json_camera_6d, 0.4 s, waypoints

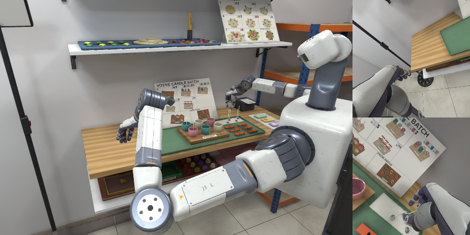R 352 -72 1587, -5 90 44, -52 -40 75, 11, tips 15 28 124, 15 66 125, 7 43 74, -10 40 66, -21 39 59. L -144 98 889, -1 92 39, 73 28 -62, 96, tips 15 12 123, 21 -106 124, 4 -106 125, -12 -107 122, -28 -104 102. Base. Camera 675, 2 -92 -39
{"right": {"position": [0.352, -0.072, 1.587], "rotation": [-0.850, 0.192, -0.490, -0.524, -0.396, 0.754], "gripper": 0.011, "thumb": [0.015, 0.028, 0.124], "index": [0.015, 0.066, 0.125], "middle": [0.007, 0.043, 0.074], "ring": [-0.010, 0.040, 0.066], "little": [-0.021, 0.039, 0.059]}, "left": {"position": [-0.144, 0.098, 0.889], "rotation": [0.683, -0.276, 0.676, 0.730, 0.277, -0.625], "gripper": 0.096, "thumb": [0.015, 0.012, 0.123], "index": [0.021, -0.106, 0.124], "middle": [0.004, -0.106, 0.125], "ring": [-0.012, -0.107, 0.122], "little": [-0.028, -0.104, 0.102]}, "base": [0.000, 0.000, 0.000]}

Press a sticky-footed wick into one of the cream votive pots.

{"right": {"position": [0.354, -0.070, 1.591], "rotation": [-0.850, 0.194, -0.489, -0.524, -0.399, 0.753], "gripper": 0.012, "thumb": [0.015, 0.028, 0.124], "index": [0.015, 0.065, 0.126], "middle": [0.007, 0.043, 0.074], "ring": [-0.010, 0.040, 0.066], "little": [-0.022, 0.039, 0.059]}, "left": {"position": [-0.144, 0.098, 0.888], "rotation": [0.683, -0.276, 0.676, 0.730, 0.277, -0.625], "gripper": 0.096, "thumb": [0.015, 0.012, 0.123], "index": [0.021, -0.106, 0.124], "middle": [0.004, -0.106, 0.125], "ring": [-0.012, -0.107, 0.122], "little": [-0.028, -0.104, 0.102]}, "base": [0.000, 0.000, 0.000]}
